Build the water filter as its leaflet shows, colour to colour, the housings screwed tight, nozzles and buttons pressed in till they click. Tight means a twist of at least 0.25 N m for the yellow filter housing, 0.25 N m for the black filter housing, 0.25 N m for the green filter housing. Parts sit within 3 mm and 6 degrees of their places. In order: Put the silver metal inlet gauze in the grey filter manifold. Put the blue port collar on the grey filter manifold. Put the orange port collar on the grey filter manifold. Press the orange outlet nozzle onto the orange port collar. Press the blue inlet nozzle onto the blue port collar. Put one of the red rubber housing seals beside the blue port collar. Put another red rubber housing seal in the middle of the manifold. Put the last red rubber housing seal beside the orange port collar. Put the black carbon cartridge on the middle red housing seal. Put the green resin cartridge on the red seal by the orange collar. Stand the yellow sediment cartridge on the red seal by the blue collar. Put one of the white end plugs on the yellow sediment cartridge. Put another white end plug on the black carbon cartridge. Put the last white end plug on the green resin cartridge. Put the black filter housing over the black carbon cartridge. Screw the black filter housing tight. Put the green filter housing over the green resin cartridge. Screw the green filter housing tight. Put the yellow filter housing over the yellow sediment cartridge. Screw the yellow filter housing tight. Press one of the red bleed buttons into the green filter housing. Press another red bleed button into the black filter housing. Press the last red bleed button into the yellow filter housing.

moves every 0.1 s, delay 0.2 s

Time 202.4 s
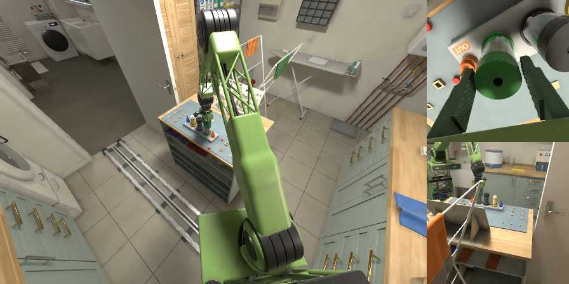C550 R489700464500600500428500569057e505536409 E492550

R500500500500458500500
R500500500499458500500
R500500500499459500500
R500500500500459500500
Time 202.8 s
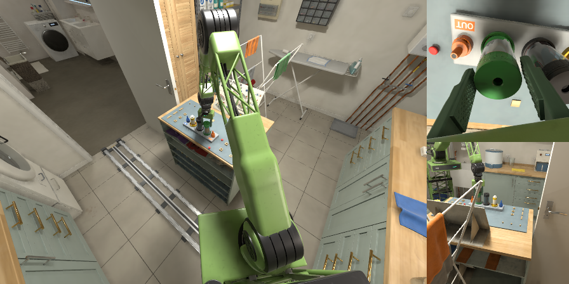C550 R489700464500600500401500513057e505536409 E492550

R500500500500458500500
R500500500500458500500
R500500501500458500500
R500500500500458500500
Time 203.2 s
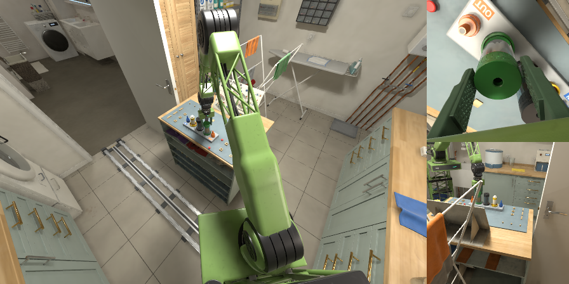C550 R489700464500600500412500453057e505536409 E492550

R500500500500458500500
R500500500500458500500
R500500500500458500500
R500500500500458500500
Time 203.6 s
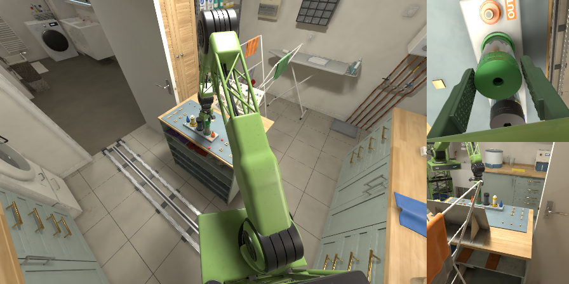C550 R489700464500600500456500410057e505536409 E492550

R499500500500458500500
R499500500500458500500
R500500500500458500500
R500500500500458500500
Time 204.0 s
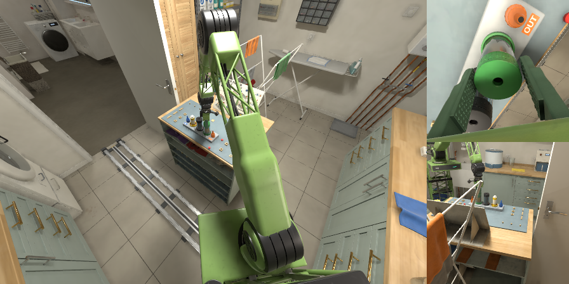C550 R489700464500600500526500403057e505536409 E492550

R500500500500459500500
R500500500500459500500
R500500500500461500500
R500500500500475500500
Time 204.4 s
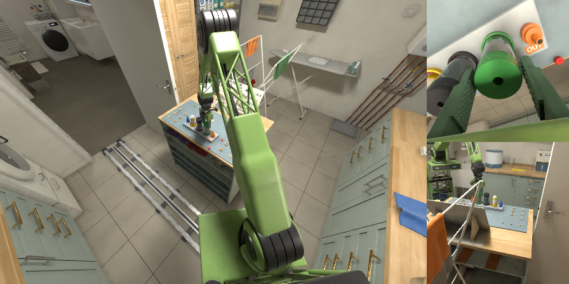C550 R489700464500600500572500430057e505536409 E492550

hold
hold
hold
R500500500500500500460
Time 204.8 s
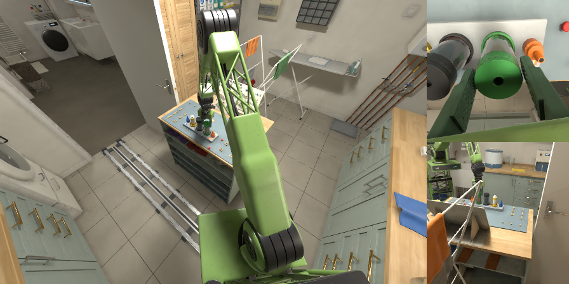C550 R489700464500600500589500455057e505536409 E492550

R500500500500500500460
R500500500500500500460
R500500500500500500490
R500500500500500500490
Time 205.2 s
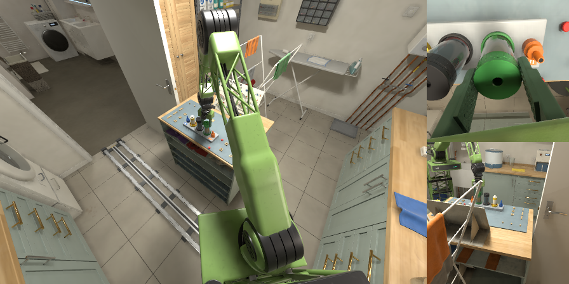C550 R489700464500600500589500455050e505536409 E492550

R500500500500500500490
R500500500500509500500
R500501501500525500500
R500501501500537500500
R500501501500541500500
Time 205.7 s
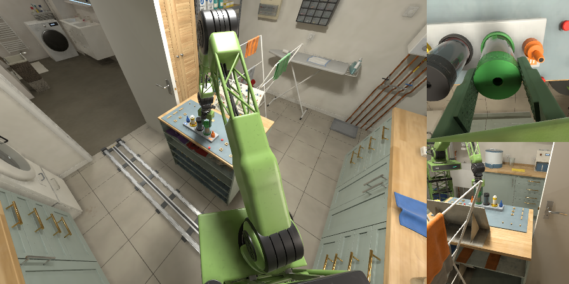C550 R489700464500600500584500446050e505536409 E492550

R500501500500542500500
R500501500500542500500
R500501500500541500500
R500501500500541500500
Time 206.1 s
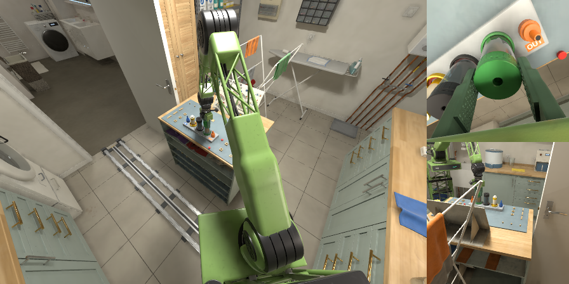C550 R489700464500600500538500408050e505536409 E492550

R500501500500541500500
R500501500500541500500
R500501500500541500500
R500502500500541500500
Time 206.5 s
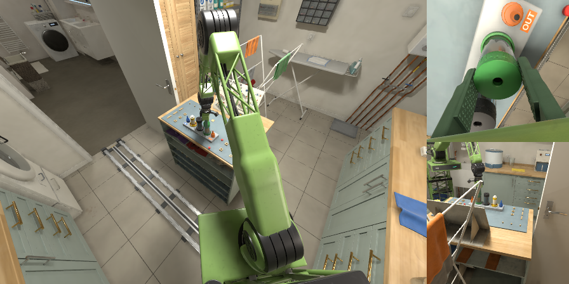C550 R489700464500600500471500404050e505536409 E492550

R500502500500541500500
R501502500500541500500
R501502500500541500500
R500502500500541500500
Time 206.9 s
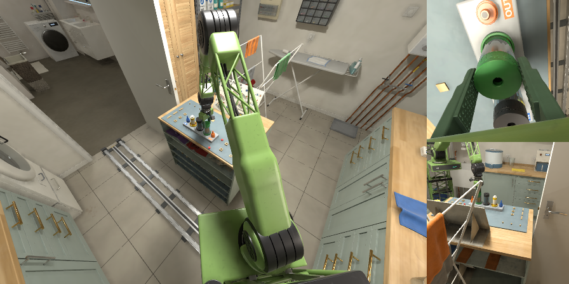C550 R489700464500600500426500433050e505536409 E492550

R500502500500541500500
R500502500500541500500
R500502500500541500500
R500502499500541500500
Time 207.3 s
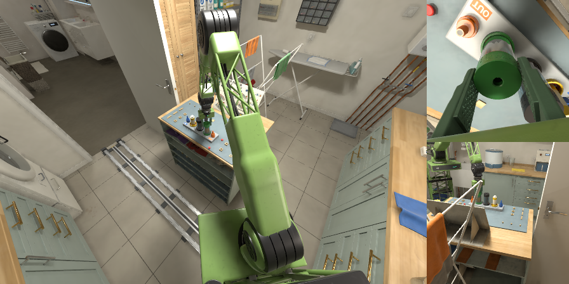C550 R489700464500600500400500495050e505536409 E492550

R500502499500541500500
R500502499500541500500
R500502499500541500500
R500502499500541500500
